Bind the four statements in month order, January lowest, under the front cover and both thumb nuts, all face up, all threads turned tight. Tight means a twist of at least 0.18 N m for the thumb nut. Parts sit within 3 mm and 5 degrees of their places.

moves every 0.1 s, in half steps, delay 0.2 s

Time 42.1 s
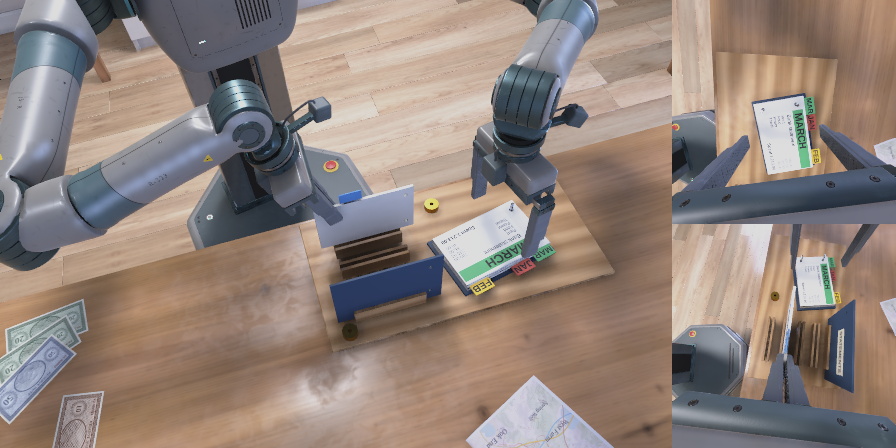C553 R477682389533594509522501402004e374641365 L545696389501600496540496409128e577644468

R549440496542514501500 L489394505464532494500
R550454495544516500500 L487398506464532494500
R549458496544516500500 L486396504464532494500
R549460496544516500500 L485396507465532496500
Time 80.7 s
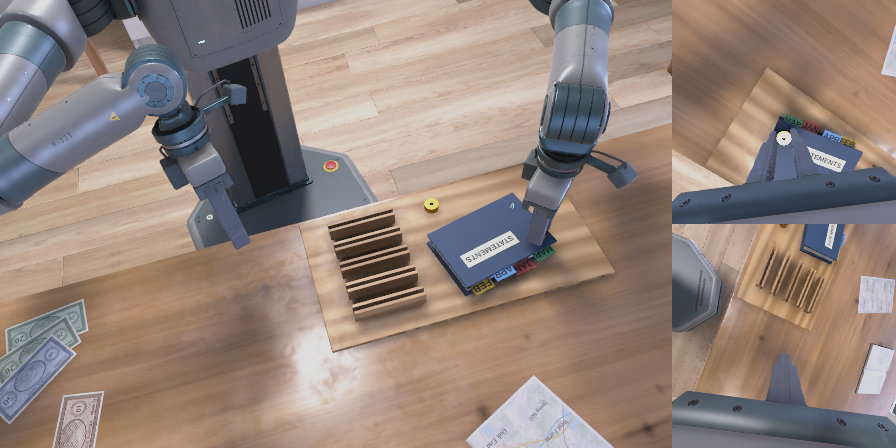C553 R444672371518595474545468416000e352630367 L560704386500600500436500423024e578642470

L498500501499640498500
L498500501500640500500
L499500503502640499500
L499500503501642497500
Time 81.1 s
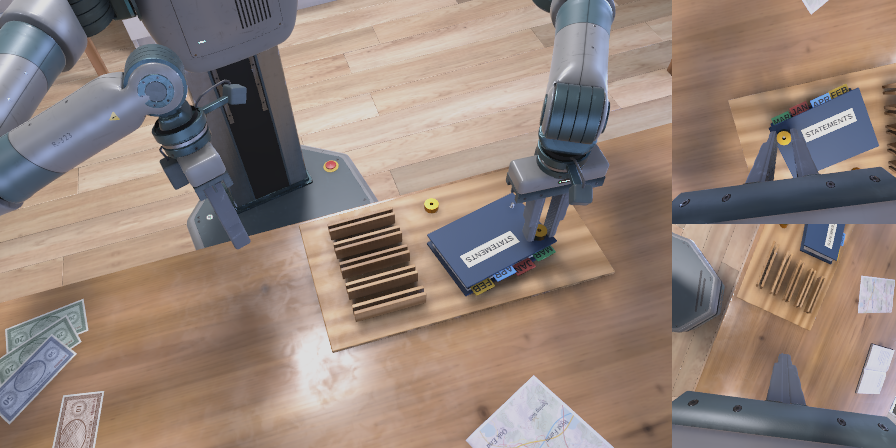C553 R444672371518595474545468416000e352630367 L560704386500600499400500494024e578641470

L499500503499642498500
L498500501499642498500
L498500501500640500500
L498500501500640500500
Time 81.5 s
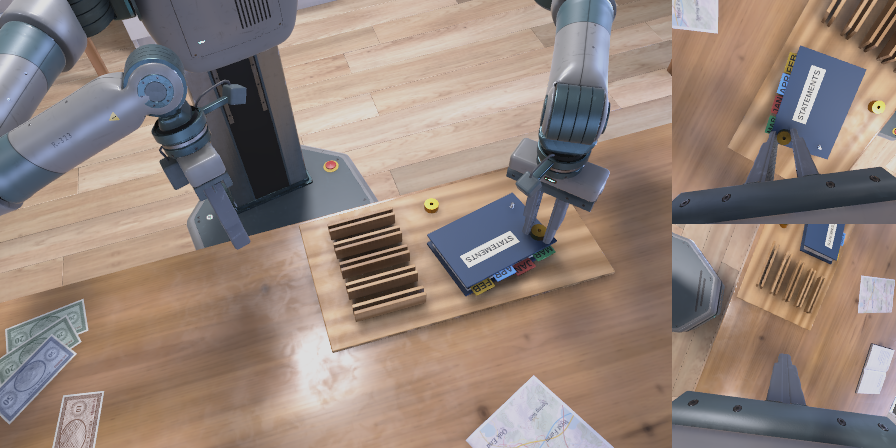C553 R443672371518595474545468416000e352630367 L560704386500600499427501569024e578640470

L498500501499640498500
L498500501499642498500e499492498
L498500501499642498500
L498500501499642498500
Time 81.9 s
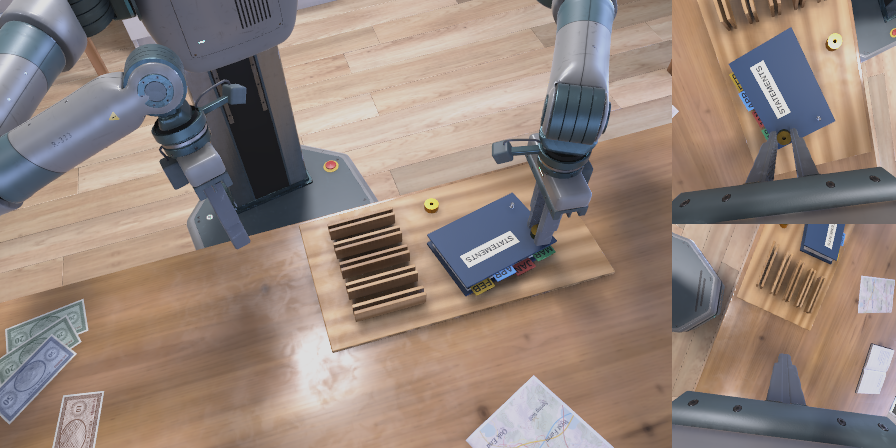C553 R444672371518595474545468416000e352630367 L560704386500600499500501600024e578639470

L498500501501640497500
L498500501501640497500
L498500501502640499500
L498500501500634500500
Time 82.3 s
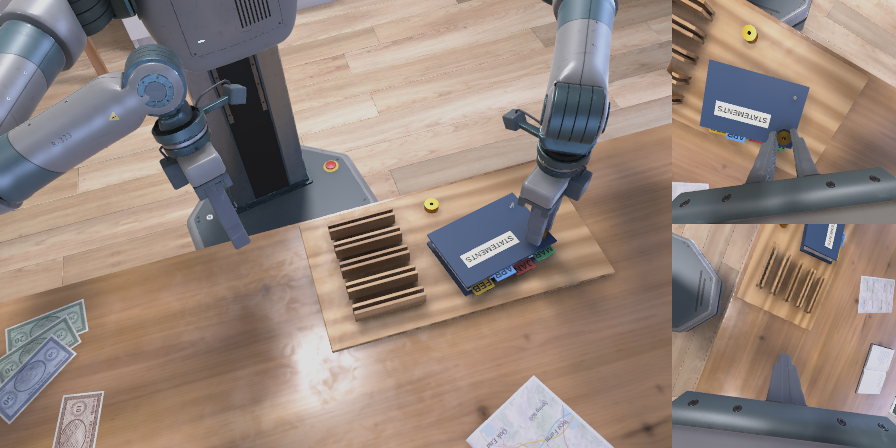C553 R444672371518595474545468416000e352629367 L560704386500600499573500569024e578637470

L498500501500596500500
L498500501500552500500
hold
hold
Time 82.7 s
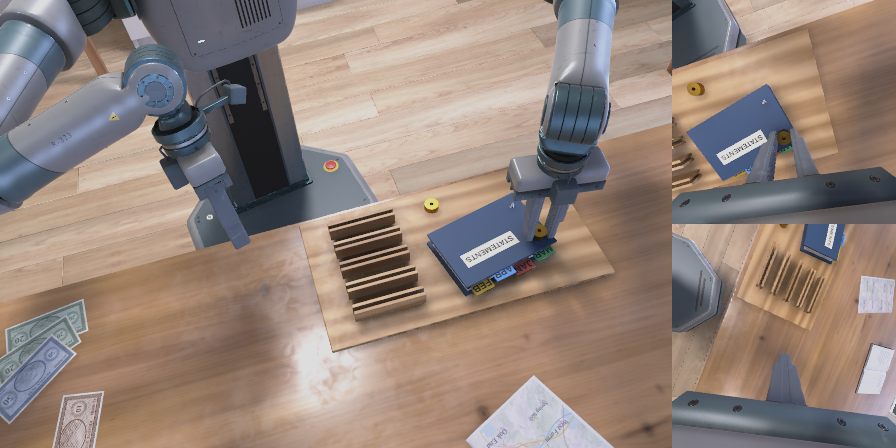C553 R443672371518595474545468416000e352629367 L560704386500600500600500497024e578636470

hold
hold
R514502507502500499500 L498500501500458500510
R535508515505498496500 L498500501500414500508
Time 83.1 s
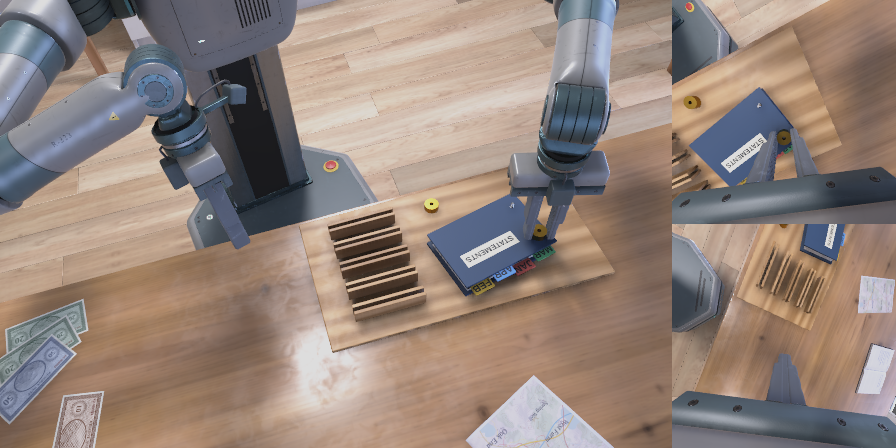C553 R443672371518595474545468416000e352629367 L560704386500600500600500493024e578636470

R569516528510498493500 L498500501500380500500
R596524538513498490500 L499496503500370500500e498500496
R615528547515498489500 L499496503500368500500
R623530550516498486500 L499496503500368500500
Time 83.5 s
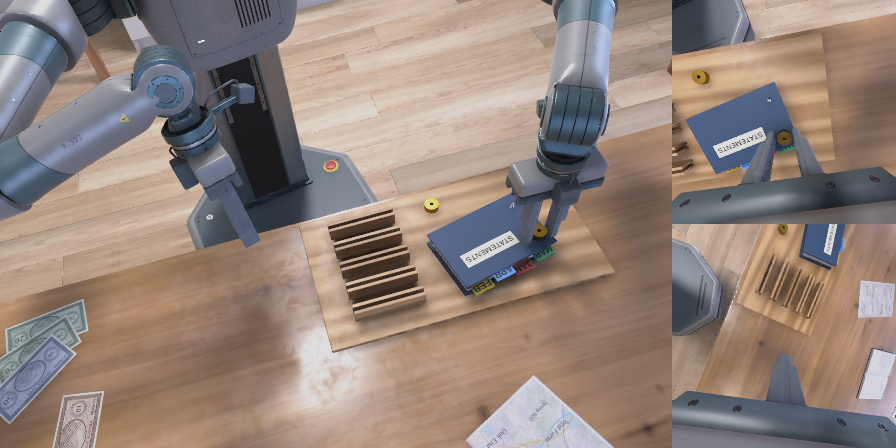C553 R451674373521595477544470416000e360632365 L559705386500600500592500538032e578637470

R626530551518498486500 L498496501498368501500
R628530551518498486500 L498496501498368501500
R628530551518498486500 L499498503498368501500
R628528552518498486500 L499498503500368500500
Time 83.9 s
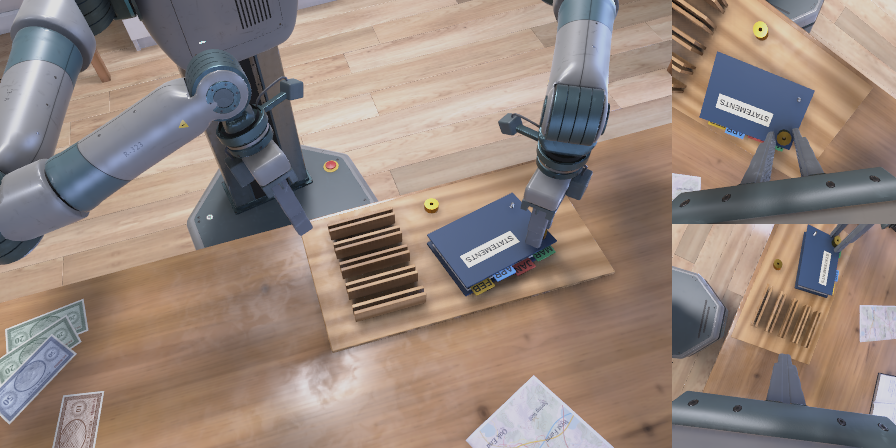C553 R469679380527595485544475414000e373637365 L559704386500600500549500587032e578637470

R626528551518498486500 L499498503500368500500
R626530551518498486500 L498496501501368502500
R622532548517498484500 L498496501500368500500
R616538545515498485500 L498496501498368501500
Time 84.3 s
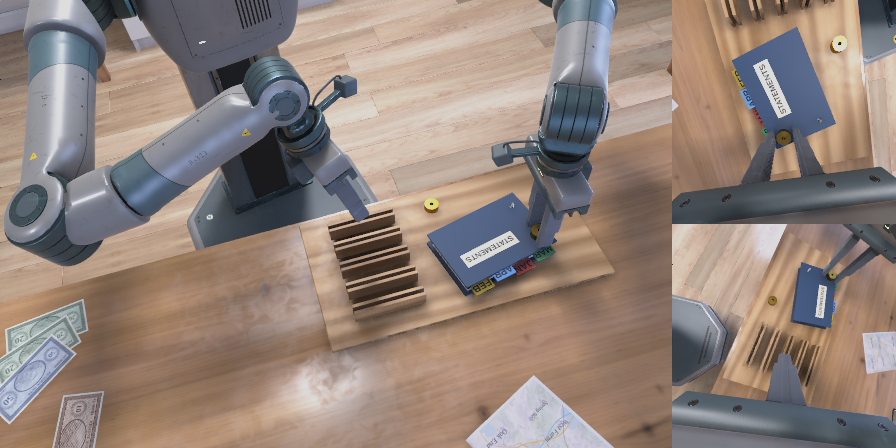C553 R493684390534594497543482412000e394645368 L560704386500600499466501594032e578639470

R599552535514498487500 L496496502498368501500
R578568527511498491500 L496496502498366501500e498502495
R547584512 L498498501500366500500
R524590500502500495500e501554517 L497498499500368500500
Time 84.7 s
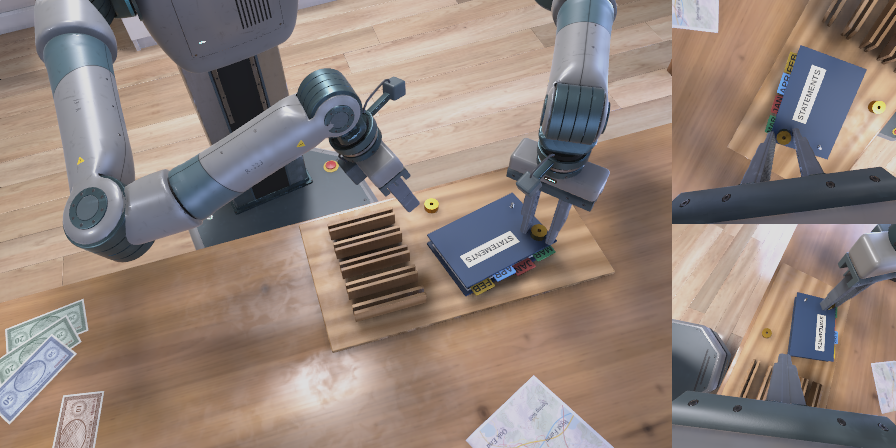C553 R510690396540591505543486411000e404651371 L560704386500600499415500553032e578640470

R508580494 L498498501500368500500
R503564492499500498500 L496496502500368500500
R502542495 L497496503500368500500
R500526496 L496496502500368500500
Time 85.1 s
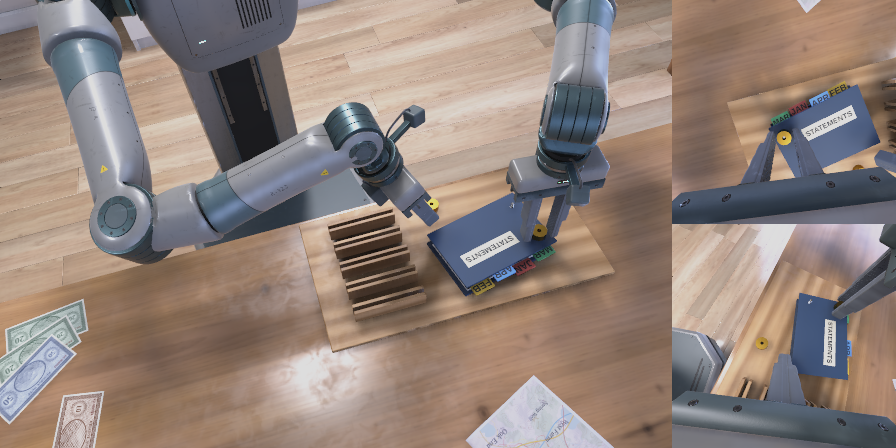C553 R517705397542590509543488410000e406660375 L560704386500600499402500479032e578640470

R499512498 L498498501498368501500
R499502498 L498496501498368501500
L498496501498368501500
L498498501501368502500
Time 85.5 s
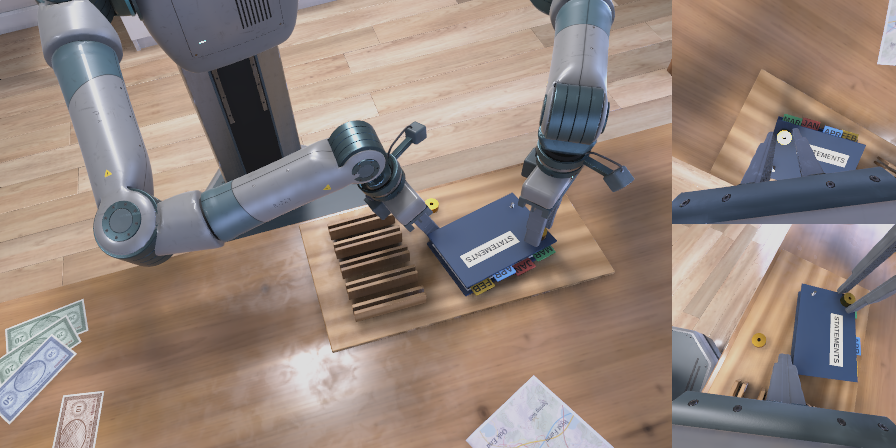C553 R518711396543590508543488411000e406663376 L559704386500600500444500417032e578642470

L498498501501368502500
L498498501500368500500
L496496502500368500500
L496496502500374500500e496508495
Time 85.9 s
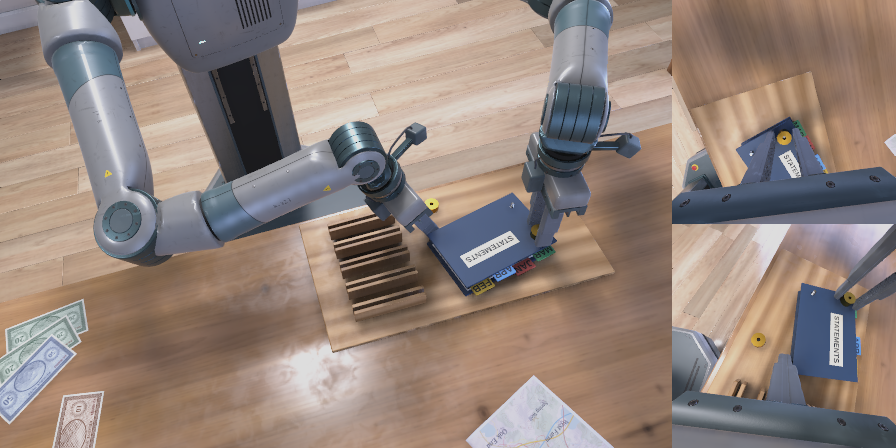C553 R518711396543590508543488411000e406663376 L560704386500600499517499401032e577644470

L496496502500410500500
L498498501500450500500
hold
hold
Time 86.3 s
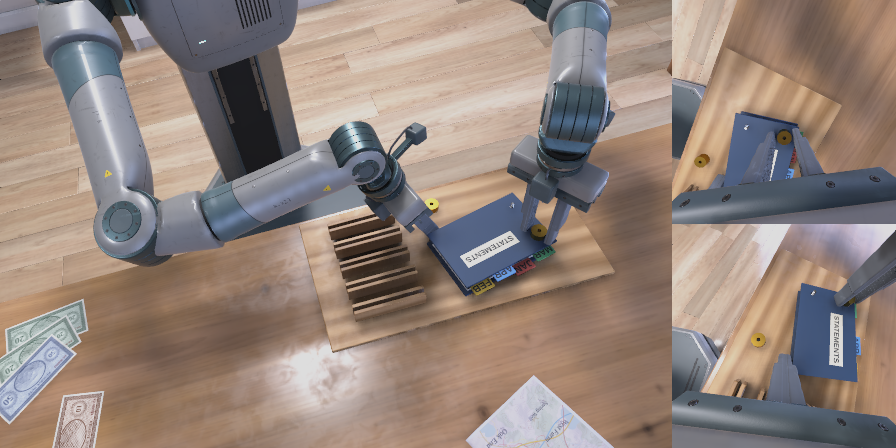C553 R518711396543590508543488411000e406663376 L560704386500600499577499436032e577645470

hold
hold
L498496501500546500487
L498496501500592500500
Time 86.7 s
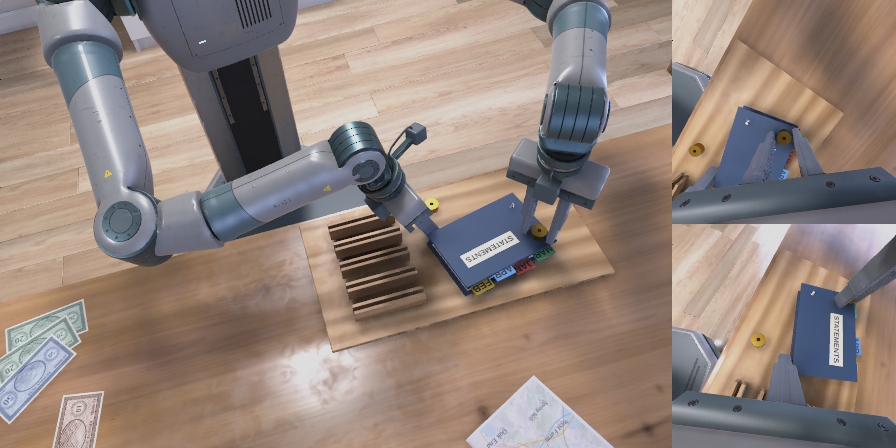C553 R518711396543590508543488411000e406663376 L560704386500600499582499443032e577645470

L498496501500626500500
L496496502499636498500
L496496502499640498493
L496496502499640498500
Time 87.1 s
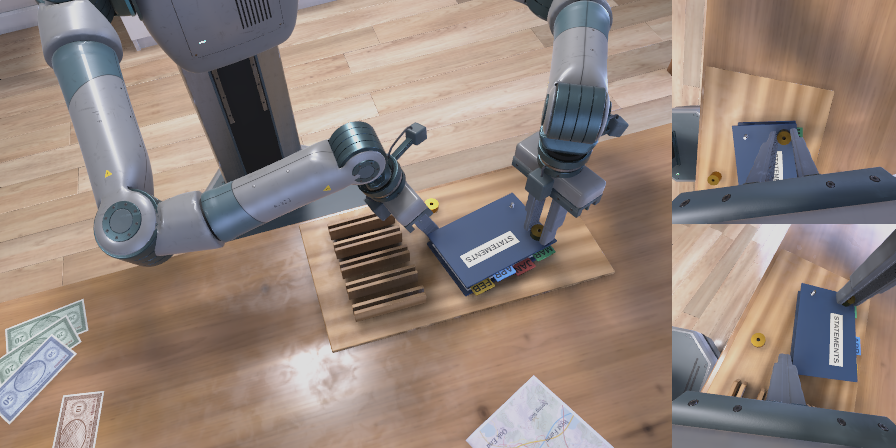C553 R518711396543590508543488411000e406663376 L560704386500600499545500411024e577645470

L496496502499642498504
L496496502499642498500
L496496502499642498500
L496496502499640498500
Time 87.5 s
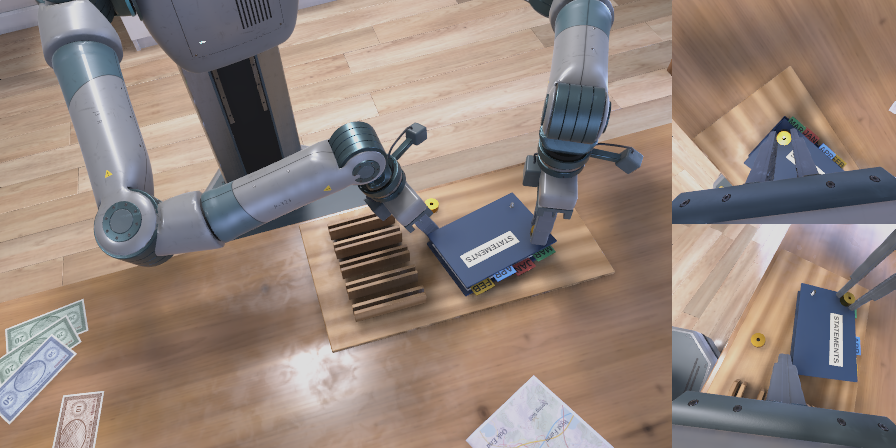C553 R518711396543590508543488411000e406663376 L560704386500600499456499410024e578643470

L498498501499640498500
L498498501502640499500
L498498501502640499500e498488495
L498498501501642497500
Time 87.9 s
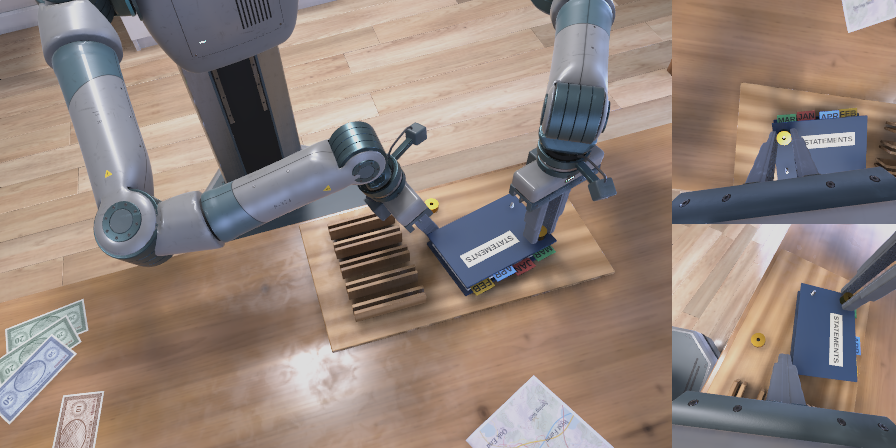C553 R518711396543590508543488411000e406663376 L560704386500600499408500460024e578642470

L498498501499642498500
L499498503499642498500
L499498503499640498500
L499498503499640498500
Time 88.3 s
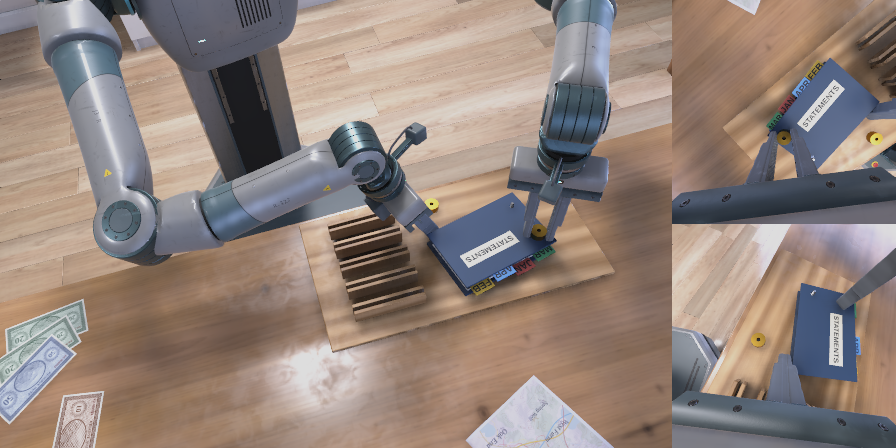C553 R518711396543590508543488411000e406663376 L559704386500600500408500540024e578640470

L498498501499640498500
L498498501499640498500
L498498501499642498500
L498498501499642498500
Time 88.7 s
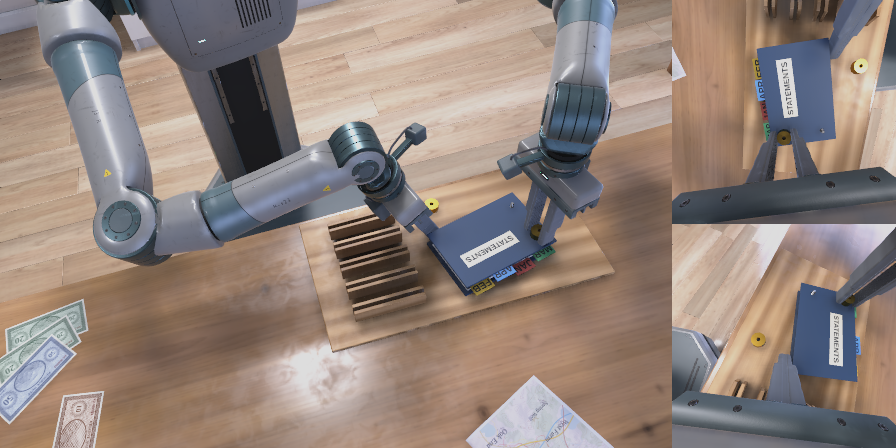C553 R518711396543590508543488411000e406663376 L559704386499600500465500594024e578639470

L498498501499642498500
L498498501499640498500
L498498501499640498500
L498498501499640498500
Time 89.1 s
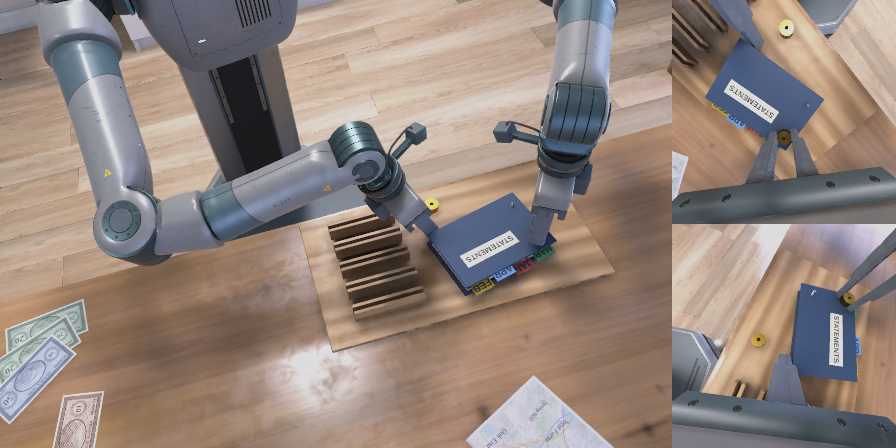C553 R518711396543590508543488411000e406663376 L559704386500600500545500589024e578638470

L498498501499642498500
L498498501499634498500
L498498501499596498500
L498498501499552498500
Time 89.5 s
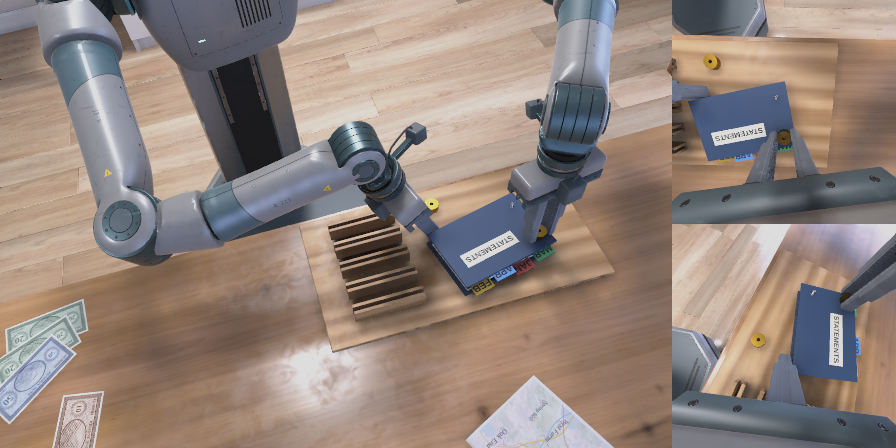C553 R518711396543590508543488411000e406663376 L560704386500600500598500520024e578637470

hold
hold
hold
hold
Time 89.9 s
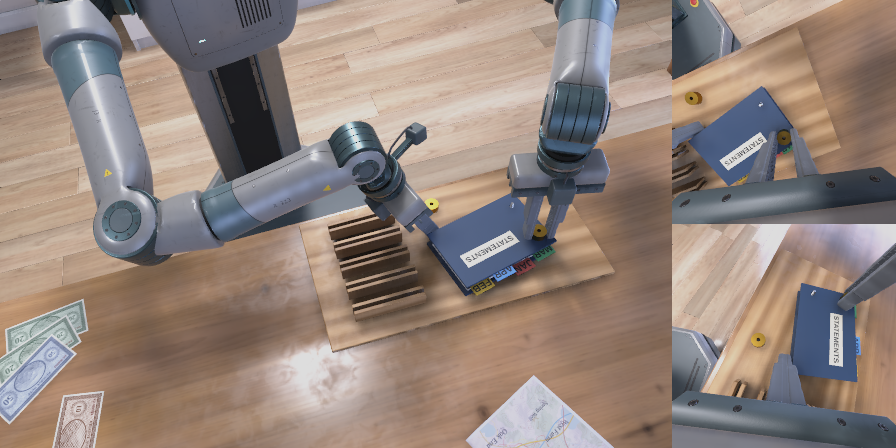C553 R518711396543590508543488411000e406663376 L560704386500600500600500497024e579637470

L498498501500454500510e498498496
L498498501500410500508
L498498501500374500500
L498496501500364500500
L496496502500360500500
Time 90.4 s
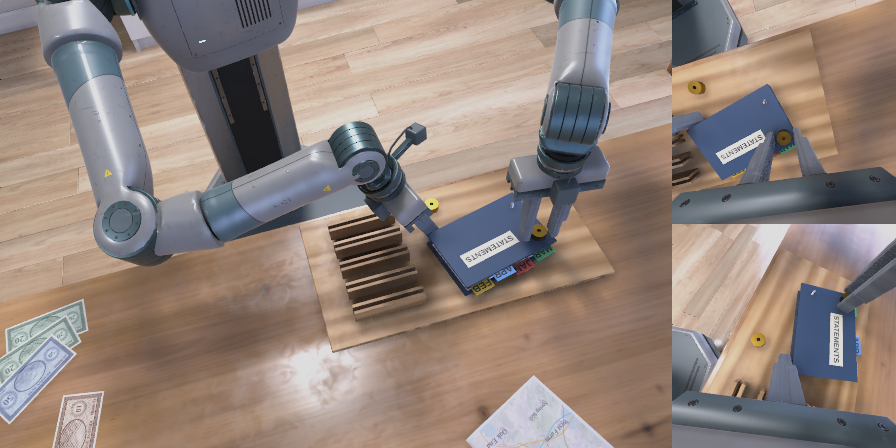C553 R518711396543590508543488411000e406663376 L560704386500600500598500518034e579636470

L498496501500360500500
L498498501500360500500
L498498501500360500500
L498498501498360501500
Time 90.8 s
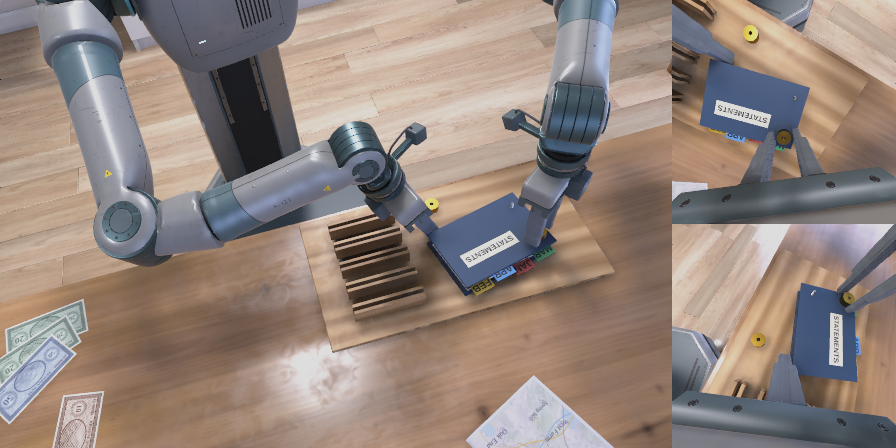C553 R518711396543590508543488411000e406663376 L560704386500600500556500583032e578637470

L496498502498360501500e498504495
L496498502500360500500
L496498502500358500500
L498496501500358500500
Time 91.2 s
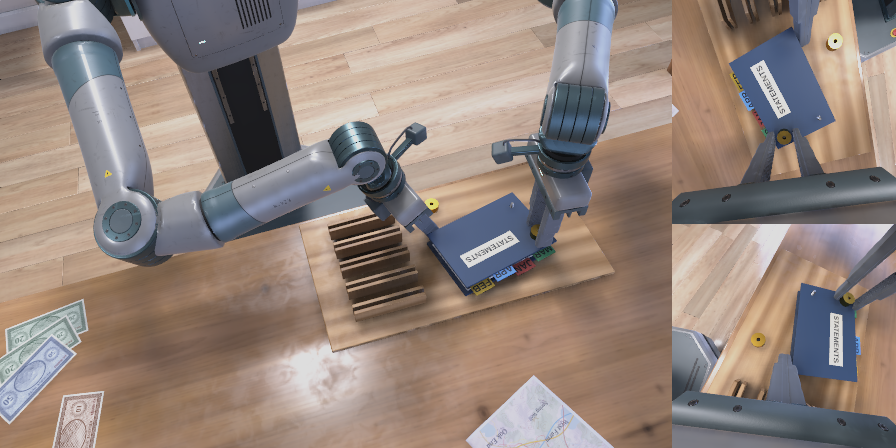C553 R518711396543590508543488411000e406663376 L560704386500600499479501598032e578639470

L498498501498358501500
L498498501498360501500
L498498501498360501500
L498496501500360500500
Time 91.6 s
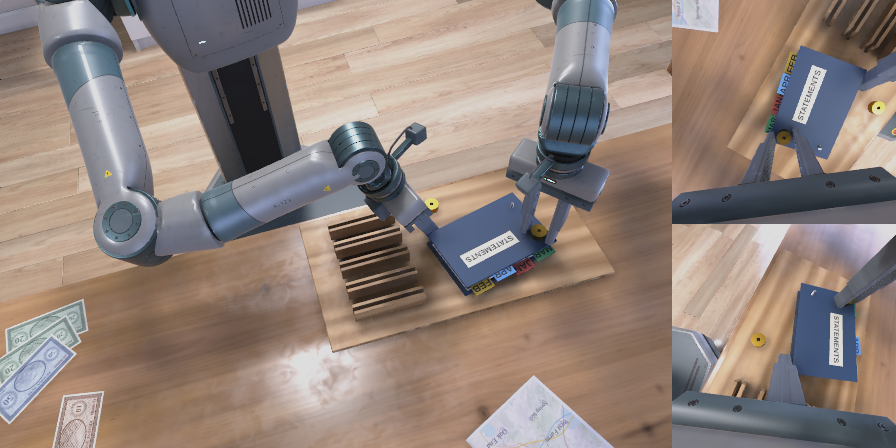C553 R518711396543590508543488411000e406663376 L559704386500600500410500543032e578640470

L498496501500360500500
L498498501500360500500
L498498501500360500500
L496498502500360500500e497506497
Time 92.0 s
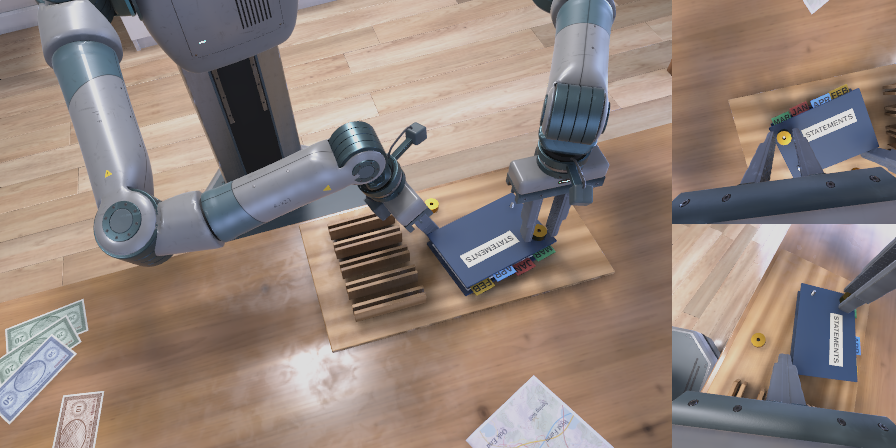C553 R518711396543590508543488411000e406663376 L560704386500600499404500474032e578641470

L498496501498358501500
L496498502500358500500
L499498503500360500500
L498498501500360500500
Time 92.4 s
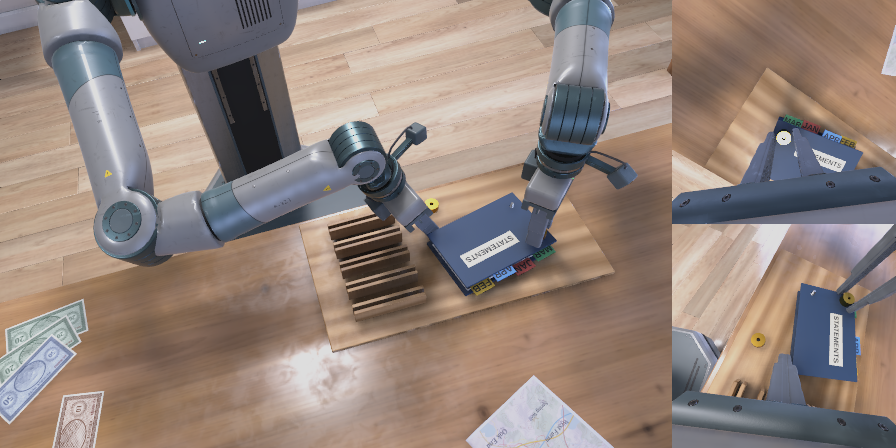C553 R518711396543590508543488411000e406663376 L560704386500600500453500412032e578642470

L498498501500360500500
L496496502498360501500
L496496502498366501500
L498496501500404500500
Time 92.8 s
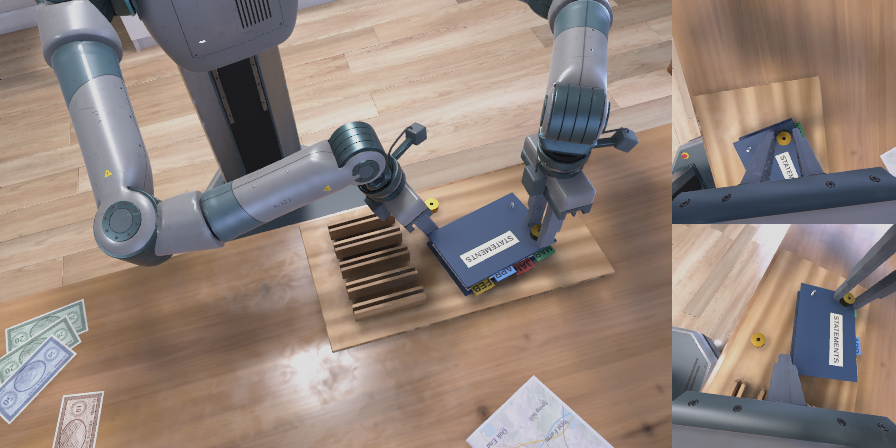C553 R518711396543590508543488411000e406663376 L560704386500600500532499405032e577644470

L498498501
L498498501500482500500
hold
hold
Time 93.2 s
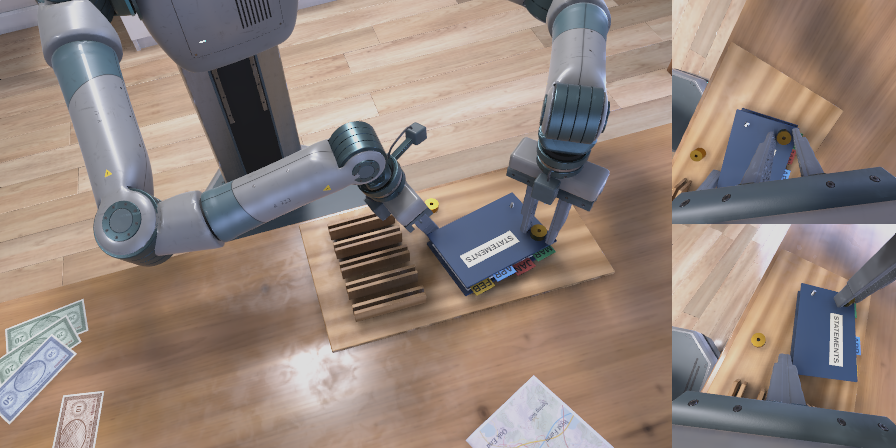C553 R518711396543590508543488411000e406663376 L560704386500600499580499440032e577646470

L496496502500500500500
hold
hold
L498498501500546500487
L498498501500590500500
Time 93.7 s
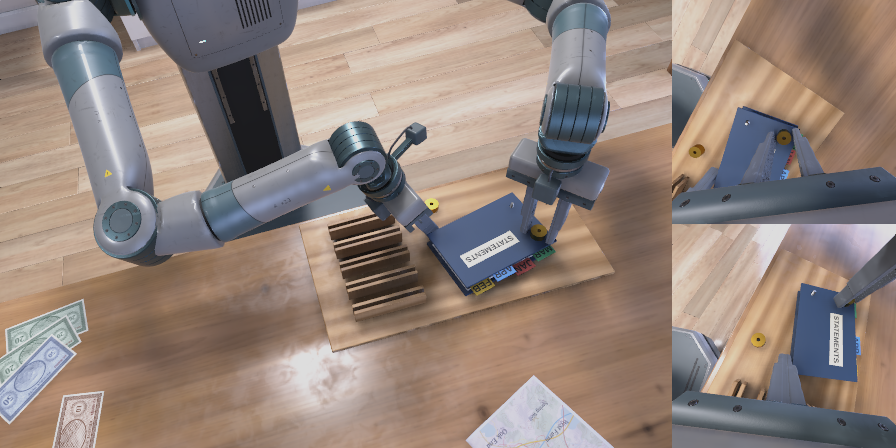C553 R518711396543590508543488411000e406663376 L560704386500600499581499442032e577646470

L498498501500626500500
L498498501499636498500
L498498501499640498493e501486497
L498498501499640498504
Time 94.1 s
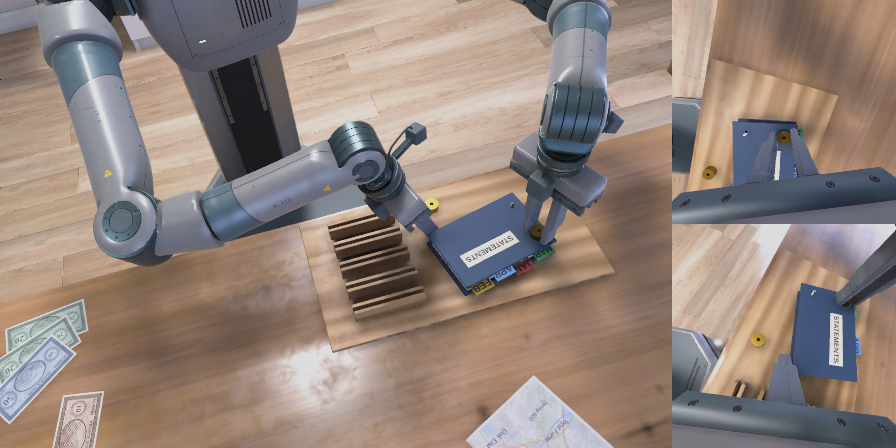C553 R518711396543590508543488411000e406663376 L560704386500600499553500415024e577645470

L498498501499640498500
L498498501499640498500
L498498501499640498500
L498498501499640498500
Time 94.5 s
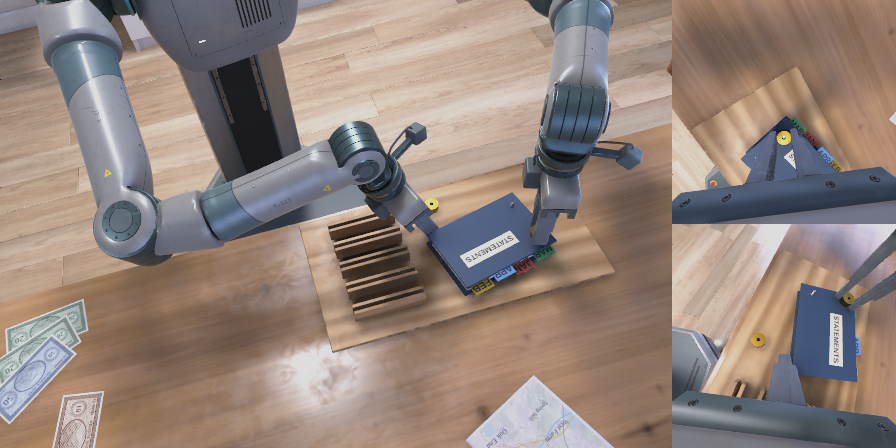C553 R518711396543590508543488411000e406663376 L560704386500600500475499403024e578643470

L498498501499640498500
L498498501499640498500
L498498501499642498500
L498498501501642497500
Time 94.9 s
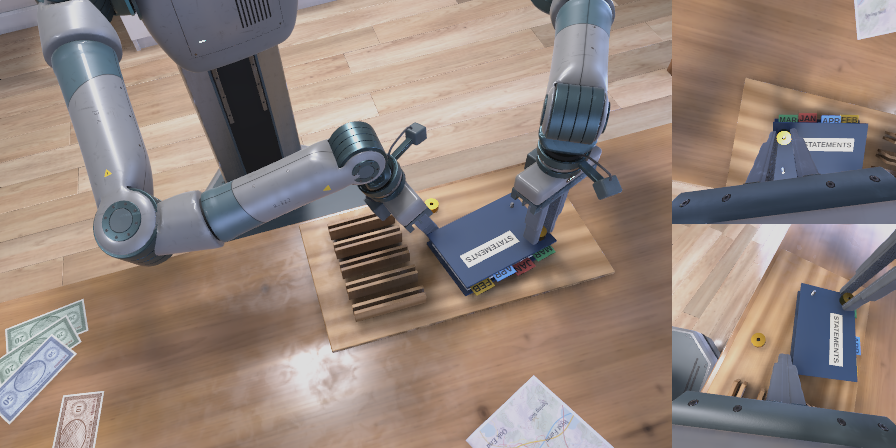C553 R518711396543590508543488411000e406663376 L560704386500600499413500451024e578641470

L498498501501640497500
L498498501501640497500
L498498501499640498500
L498498501499640498500
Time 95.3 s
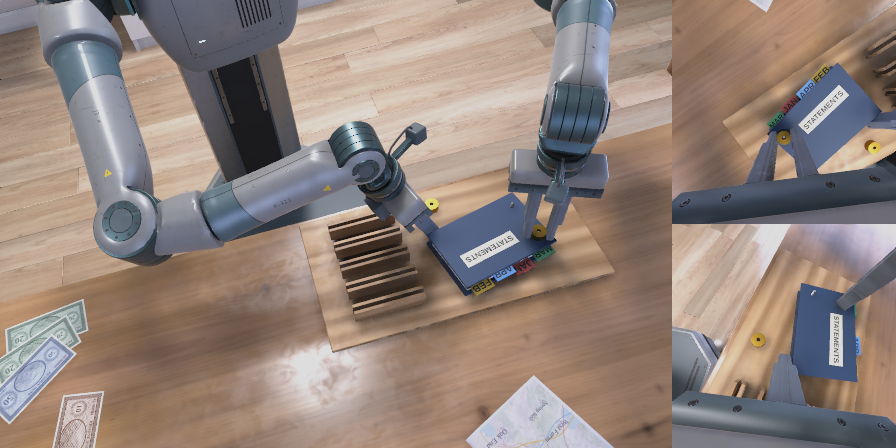C553 R518711396543590508543488411000e406663376 L559704386500600499408500539024e578640470

L498498501499640498500
L498498501499640498500
L498498501499642498500e499486492
L498498501499642498500
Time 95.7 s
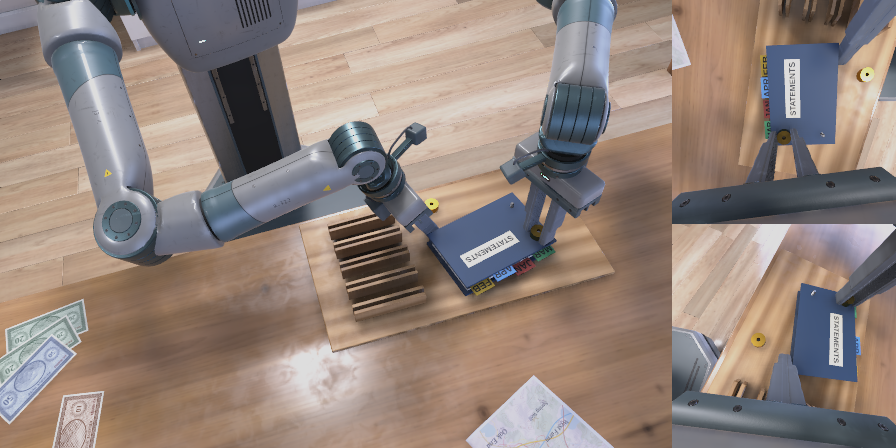C553 R518711396543590508543488411000e406663376 L559704386500600499456500590024e578639470

L498498501499640498500
L498498501499640498500
L498498501499640498500
L498498501499640498500
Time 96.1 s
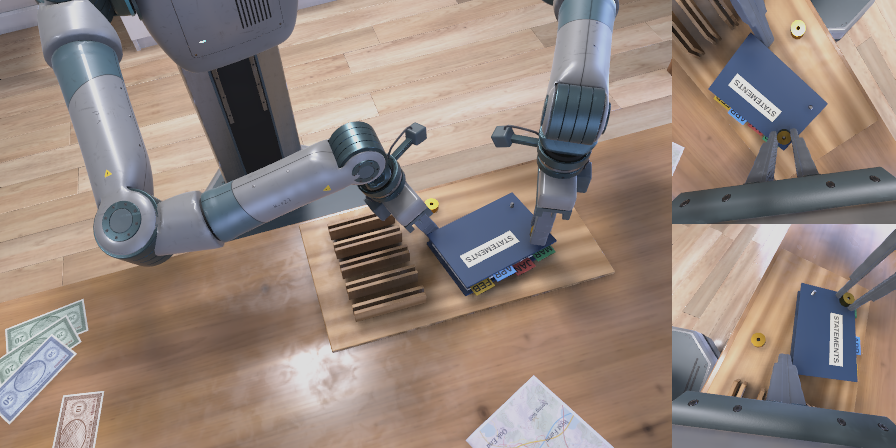C553 R518711396543590508543488411000e406663376 L559704386500600500535500594024e578637470

L498498501499640498500
L498498501499634498500
L498498501499596498500
L498498501499552498500
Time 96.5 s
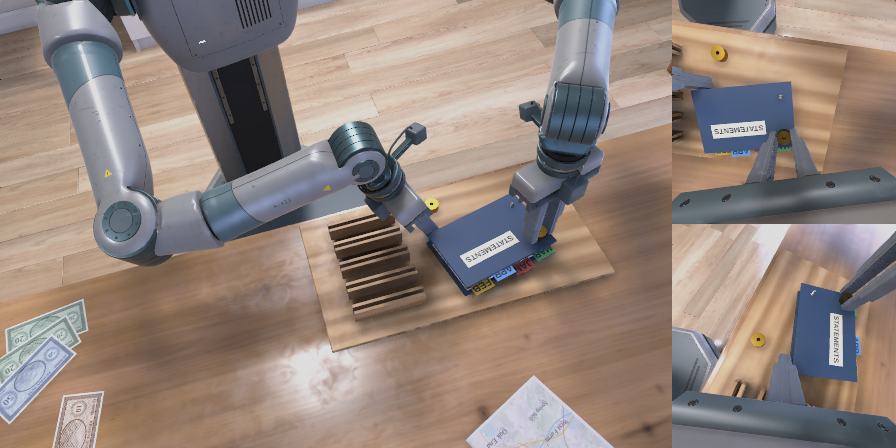C553 R518711396543590508543488411000e406663376 L559704386500600499592500539024e579636470

hold
hold
hold
hold
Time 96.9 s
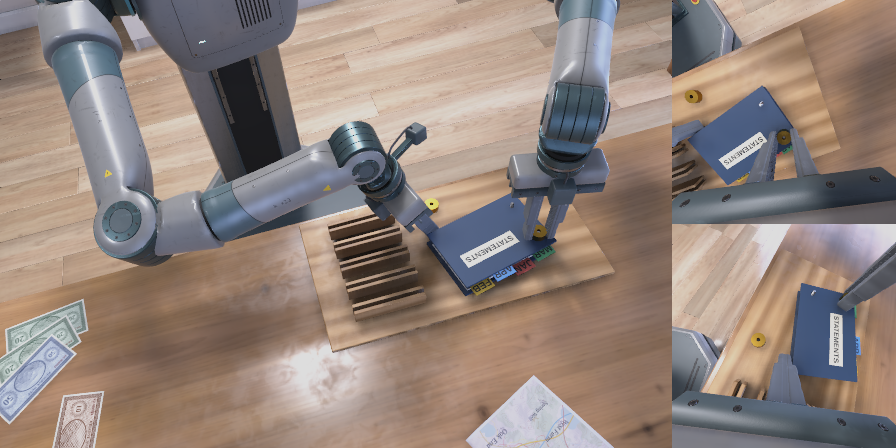C553 R518711396543590508543488411000e406663376 L559704386500600499600500498024e579636470

L498498501502456499510
L498498501500410500508
L498498501500376500500
L498498501500364500500
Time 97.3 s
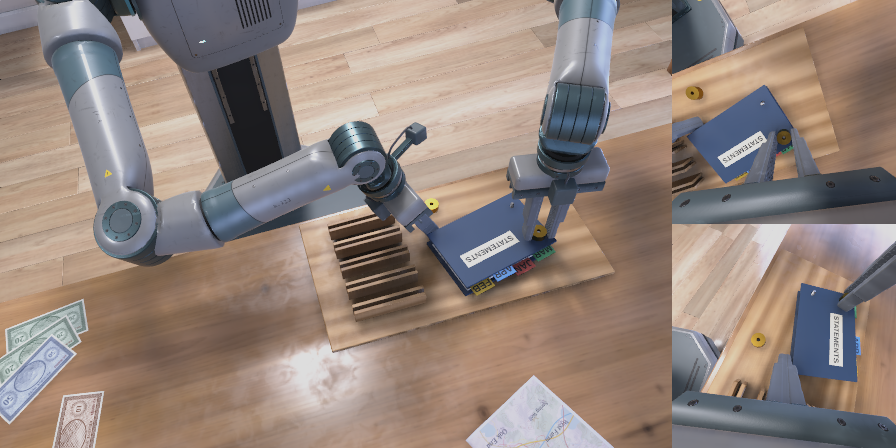C553 R518711396543590508543488411000e406663376 L560704386500600499600500510034e579636470

L498496501500360500500
L498496501500360500500
L498498501500360500500e497500493
L498498501500360500500
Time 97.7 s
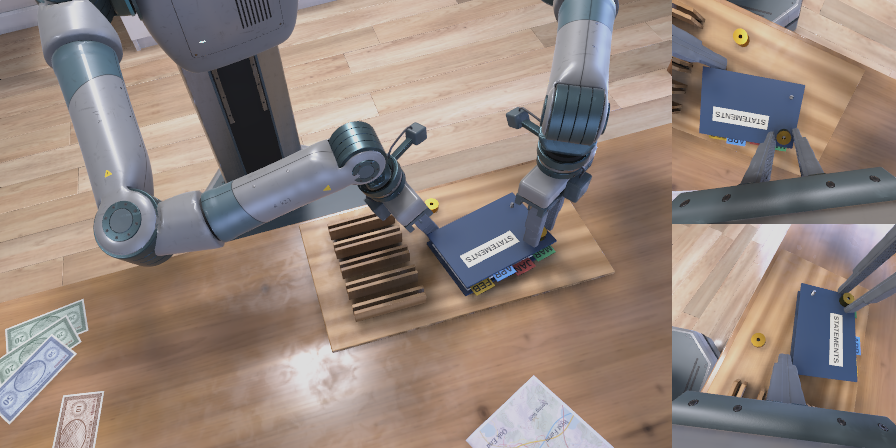C553 R518711396543590508543488411000e406663376 L560704386500600500564500577032e578637470

L498498501498360501500
L496496502498360501500
L497498503498360501500
L498498501500360500500
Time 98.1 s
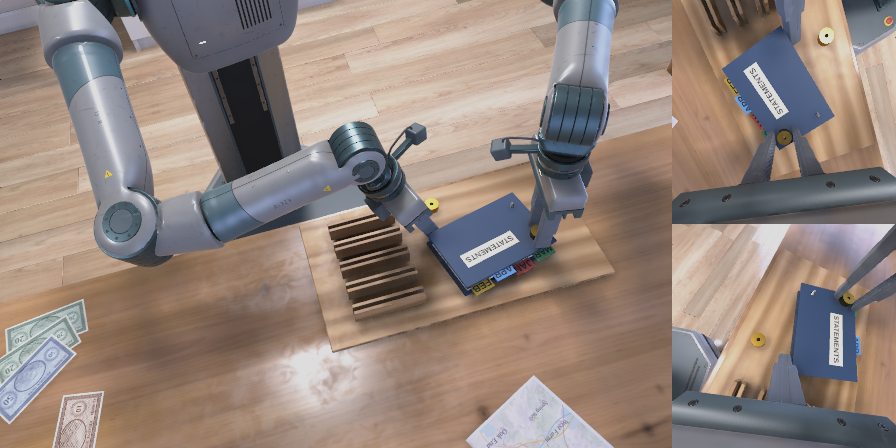C553 R518711396543590508543488411000e406663376 L560705386500600500489501599032e578637470

L498498501500360500500
L498498501501360502500
L496498502498360501500
L498496501498360501500
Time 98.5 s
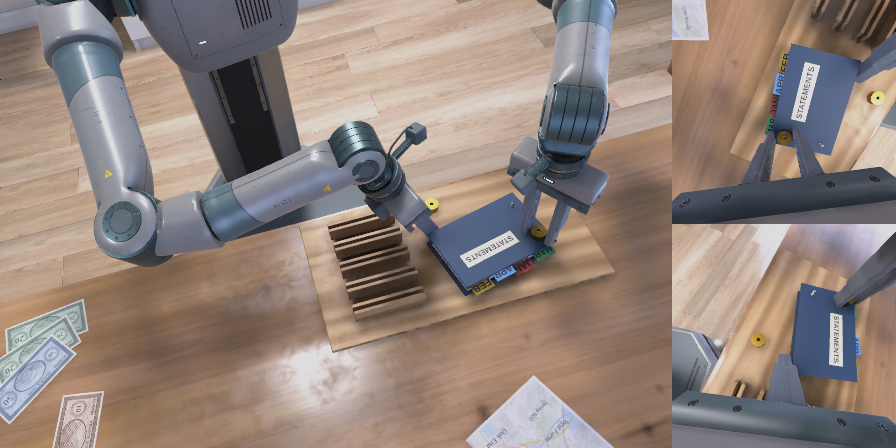C553 R518711396543590508543488411000e406663376 L560705386500600500420500560032e578639470

L498496501500360500500
L498496501500360500500
L496498502500360500500
L496498502500360500500
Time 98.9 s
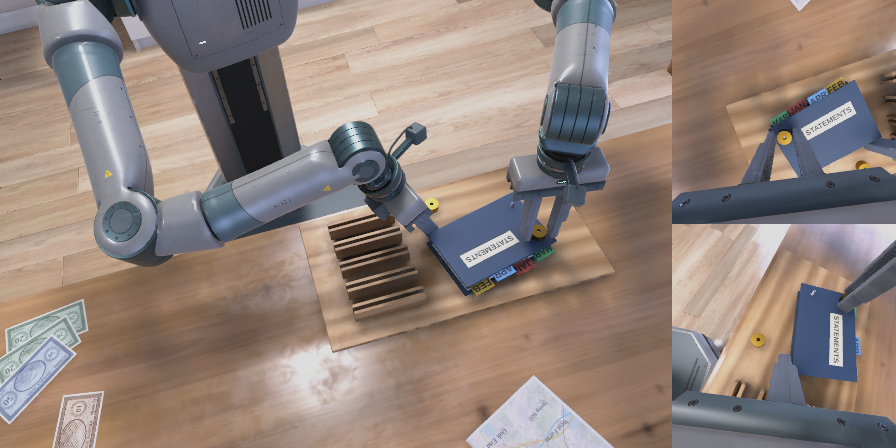C553 R518711396543590508543488411000e406663376 L560704386500600500401500484032e578641470

L496498502500360500500
L498498501500358500500e496506495
L498498501500358500500
L498498501500360500500
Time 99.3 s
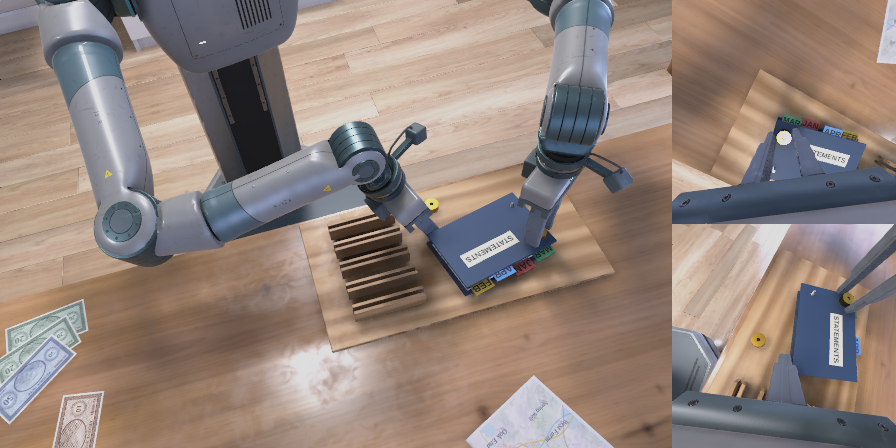C553 R518711396543590508543488411000e406663376 L559705386500600500444500417032e578642470

L498498501500360500500
L498498501500360500500
L498496501498360501500
L496496502498368501500
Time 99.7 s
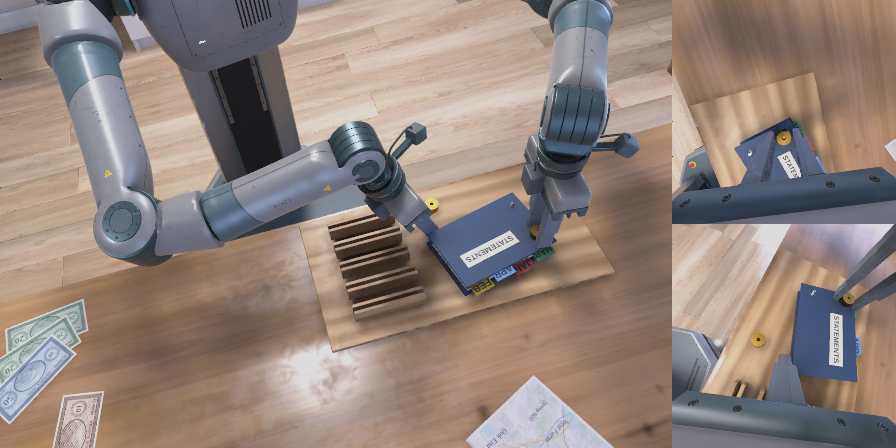C553 R518711396543590508543488411000e406663376 L560705386500600500521500402032e577644470

L496496502500404500500
hold
L498498501
L498498501500496500500
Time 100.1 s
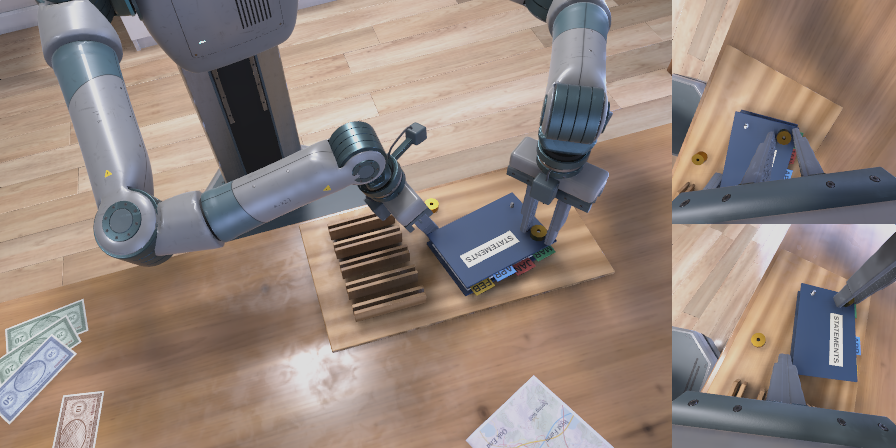C553 R518711396543590508543488411000e406663376 L560704386500600499580500440032e577646470

hold
hold
L498496501500546500487
L498496501500590500500
L498496501499624498500
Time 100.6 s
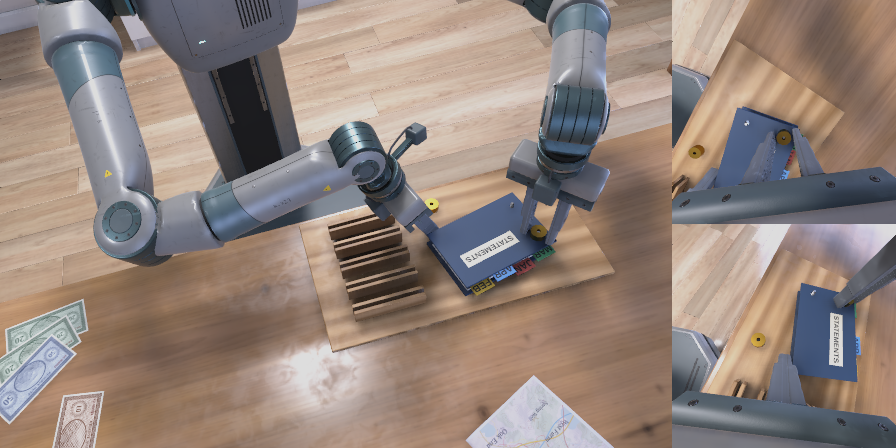C553 R518711396543590508543488411000e406663376 L560705386500600499581500441032e577646470

L498496501499636498500
L498496501499640498493
L498496501499640498504
L498496501499640498500
